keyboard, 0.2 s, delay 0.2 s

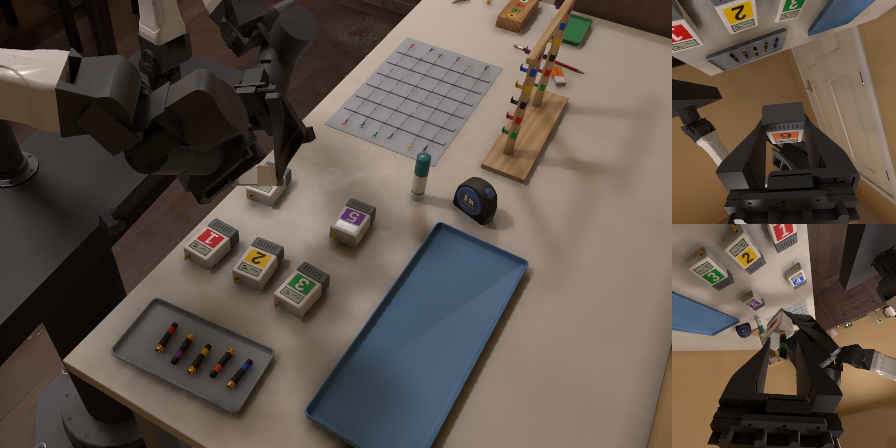R -129 573 619, 39 62 68, -56 -43 71, 36. L -78 630 686, -16 29 -94, 93 -29 -25, 49. Camera 811, 3 73 68, 100 -4 0

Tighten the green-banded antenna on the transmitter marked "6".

R> a2 f4 s3 k9 q15 l16 L> x5
